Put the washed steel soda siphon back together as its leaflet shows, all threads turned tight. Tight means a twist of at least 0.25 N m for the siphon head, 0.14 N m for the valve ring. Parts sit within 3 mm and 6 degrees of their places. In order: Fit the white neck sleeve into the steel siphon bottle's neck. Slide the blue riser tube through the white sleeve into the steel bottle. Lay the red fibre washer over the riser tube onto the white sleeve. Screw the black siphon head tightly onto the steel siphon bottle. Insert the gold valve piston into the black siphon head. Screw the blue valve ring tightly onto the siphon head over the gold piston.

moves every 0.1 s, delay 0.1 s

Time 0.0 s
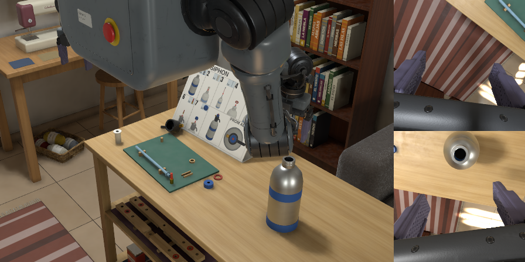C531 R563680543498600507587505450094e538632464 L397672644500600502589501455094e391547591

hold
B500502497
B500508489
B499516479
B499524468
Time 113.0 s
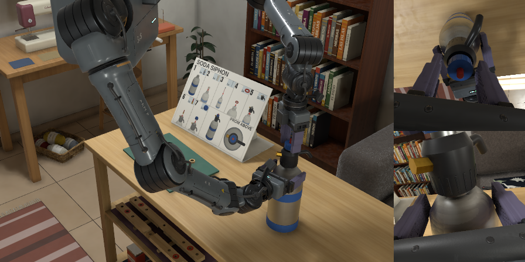C531 R571718555566507575575500434090e482657470 L569696553501600500545500411050e551600618

L500500500500446500500e500499500
L500500500500446500500e500500499
L500500500500447500500e500500500
L500500500500448500500e500501500
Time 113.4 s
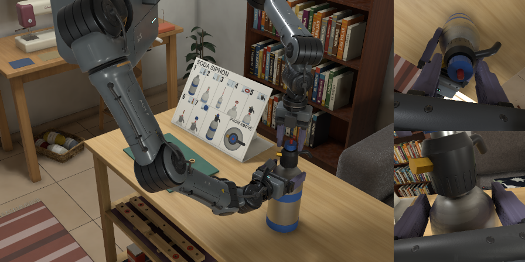C531 R571718555566507575575500434090e482657470 L569696553500600500598500482050e551600618

L500500500500452500500e501496498
L500500499500460500478
L500500500500477500500
hold
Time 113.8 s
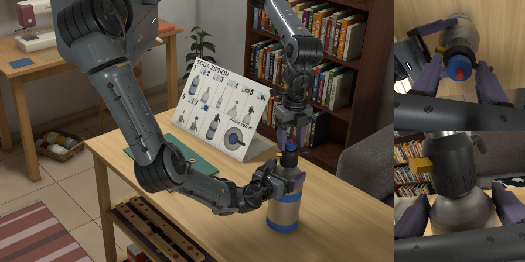C531 R571718555566507575575500434090e482658469 L569696553500600501589500546050e551600618

L500500500500499500500
hold
hold
L500500500500503500500
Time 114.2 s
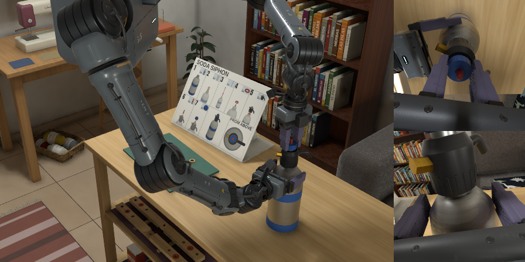C531 R571718555566507575575500434090e482658469 L569696553500600501588500548034e551600618

L500500500500517500500
L500500500500533500493
L499500500500545500500e502488497
L499500499500552500504
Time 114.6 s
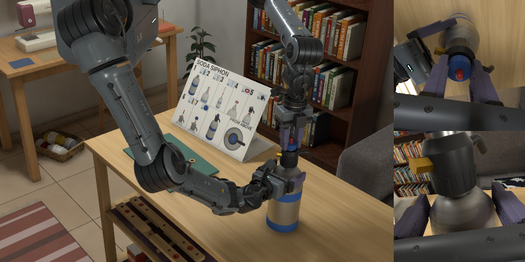C531 R571718555566507575575500434090e481657470 L569696553500600500599500515033e552597617

L499500499500555501500
L499500500500556501500e502484495
L499500500500557500500
L498500500500556501500
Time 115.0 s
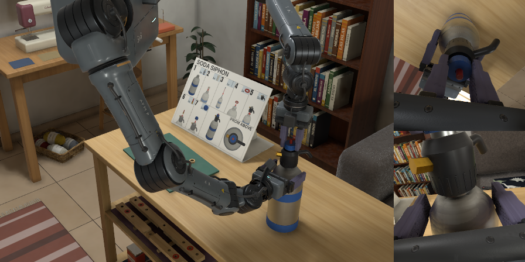C531 R571718555566507575575500434090e481657469 L570696553501600500584500446033e553593615

L498500500501556501500e501482489
L498500500501556500500
L498500500501556500500
L498500501501556501500
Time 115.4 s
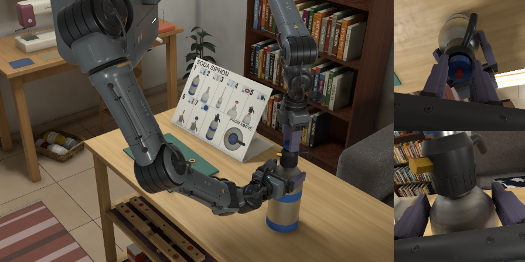C531 R571718555566507575575500434090e481658469 L570696552501600500514500401033e553585612

L499500501501556501500
L498500501501556500500e499492492
L498500501501556500500e500498498
L499500501501556500500e500500499
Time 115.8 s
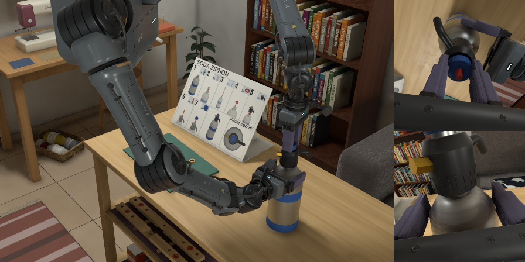C531 R571718555566507575575500434090e481657470 L569697552501600500427500432033e553580608

L499500501501556500500e500500499
L499500501501556500500e500500499
L499500502501556500500e500499499
L500500501501555500500e500499498
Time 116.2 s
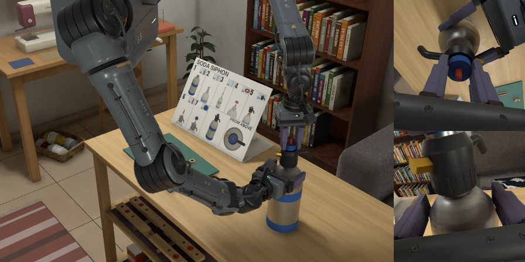C531 R571718555566507575575500434090e482658469 L569697552500600500401500510033e553580608

L500500501501550500500e501501501
L499500500500543500500
L498500500500536501500
L498500500500530500500
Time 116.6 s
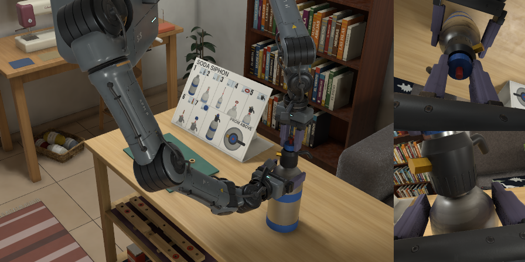C531 R571718555567507574574500432090e481657470 L570697553500600500425500567034e553580608

L499500500500523500500
L499500501500517500500
L499500501500510500500
hold
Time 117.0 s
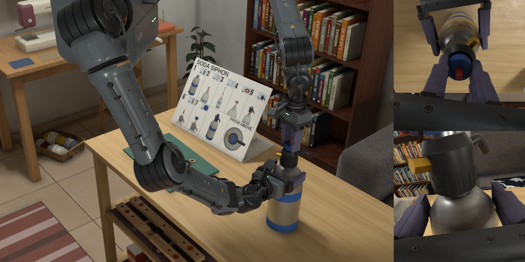C531 R571718555567507574574500433090e481657470 L569697553501600500455500589033e553577606

hold
hold
hold
R500500500500500500500 L500500500500500500500
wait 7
R500500500500500500510 L500500500500500500520
hold
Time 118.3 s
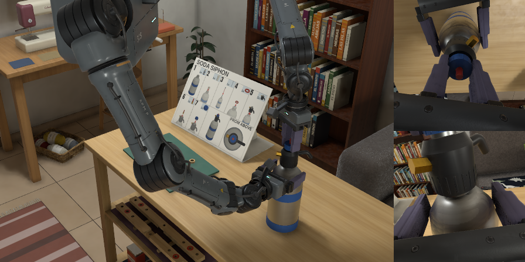C531 R571718555567507574574500433090e481657470 L570697553501600500456501590033e553577606

hold
hold
hold
hold
R498499499 L500498500500500500540
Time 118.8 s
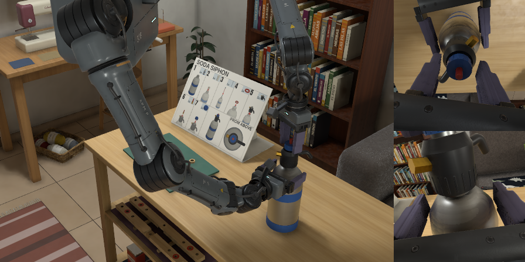C531 R571718555567507574574500433094e481657470 L570697553501600500456501590053e553577606

R493496493500499500500 L499491500501501501540
R488494486 L497483501501501501527
R481495476 L492476503
R473497471 L485474509500500500500
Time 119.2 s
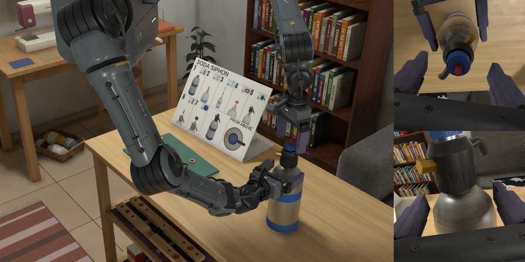C531 R569716551567507574574500433094e479656465 L569693553500600501457500590094e552574606

R470498468 L478480513
R473498470 L474489515
R480499477 L478494513
R486500485 L486496509
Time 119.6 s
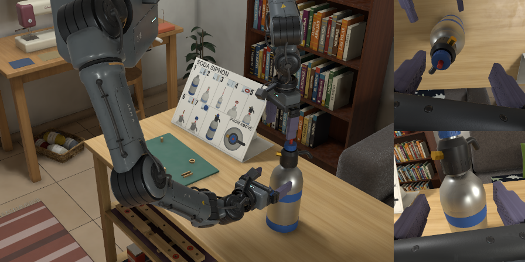C531 R556715537567507574574500433094e469653449 L559684559500600500457500590094e551566615

R493500493 L494498505
L498499501
hold
hold
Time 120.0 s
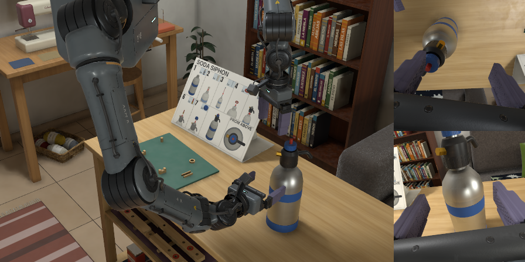C531 R553715534567507574574500433094e468652447 L556683560500600501457500590094e551565617

hold
hold
hold
hold
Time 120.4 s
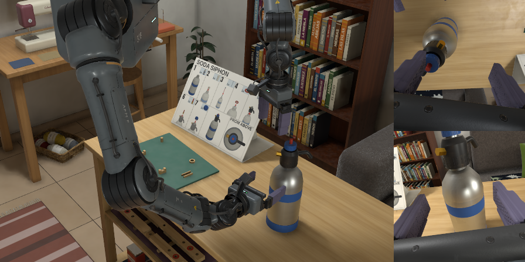C531 R553715534567507574574500433094e468652448 L556683560500600501457500590094e551565617

hold
hold
hold
hold
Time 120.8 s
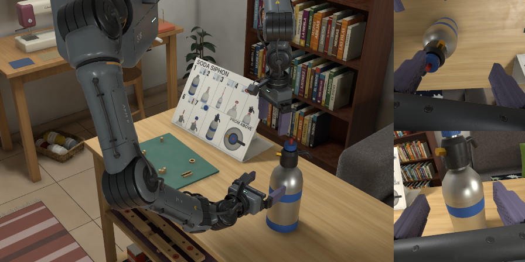C531 R553715534567507574574500433094e468652448 L556683560500600501457500590094e551565617

done
